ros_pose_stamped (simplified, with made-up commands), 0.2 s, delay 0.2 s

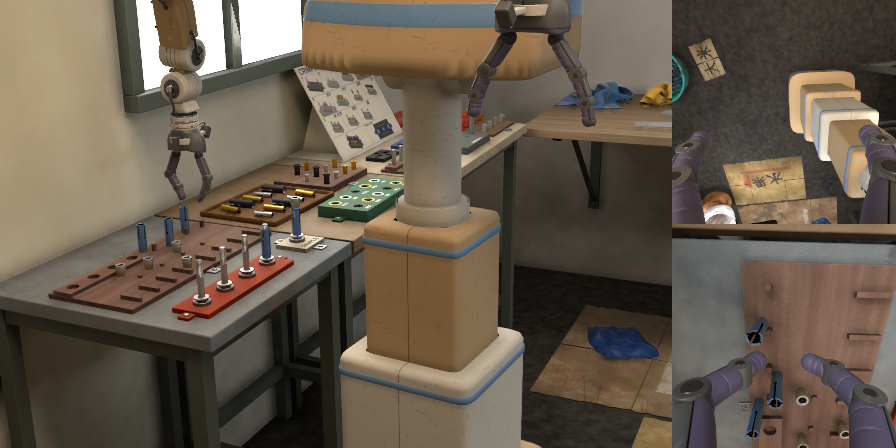R -88 -634 94, 0 0 -100, -8 100 0, 29, tips 0 -23 146, 0 23 147. L 294 284 415, 0 0 -100, 0 -100 0, 126, tips 0 75 146, 0 -74 147. Base. Camera 1383 713 641, -79 -53 -30, -54 84 -3
right_pose: {position: {x: -0.0882, y: -0.6345, z: 0.0943}, orientation: {x: 0.040, y: -0.999, z: -0.001, w: 0.001}}
right_gripper: {position: 0.0295}
right_thumb: {thumb_x: 0.0000, thumb_y: -0.0234, thumb_z: 0.1455}
right_index: {index_x: 0.0000, index_y: 0.0227, index_z: 0.1466}
left_pose: {position: {x: 0.2936, y: 0.2841, z: 0.4149}, orientation: {x: 1.000, y: 0.000, z: -0.001, w: 0.000}}
left_gripper: {position: 0.1261}
left_thumb: {thumb_x: 0.0000, thumb_y: 0.0746, thumb_z: 0.1460}
left_index: {index_x: 0.0000, index_y: -0.0740, index_z: 0.1466}
base: {forward: 0.0000, left: 0.0000, turn_left: 0.000}

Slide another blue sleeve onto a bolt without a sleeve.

right_pose: {position: {x: -0.0967, y: -0.6662, z: 0.0848}, orientation: {x: 0.041, y: -0.999, z: 0.003, w: 0.001}}
right_gripper: {position: 0.0301}
right_thumb: {thumb_x: 0.0000, thumb_y: -0.0237, thumb_z: 0.1455}
right_index: {index_x: 0.0000, index_y: 0.0232, index_z: 0.1466}
left_pose: {position: {x: 0.2936, y: 0.2841, z: 0.4149}, orientation: {x: 1.000, y: 0.000, z: 0.000, w: 0.000}}
